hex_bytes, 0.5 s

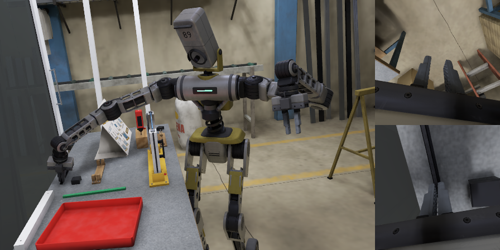R -674 672 1384, -23 95 23, 97 20 15, 4. L 334 374 1015, 6 97 -24, 77 -20 -61, 24. Base. Camera 1436, -2 31 95, 100 8 0

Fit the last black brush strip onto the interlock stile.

8397D77138097F37F9FFF800800800800800800C77800800800
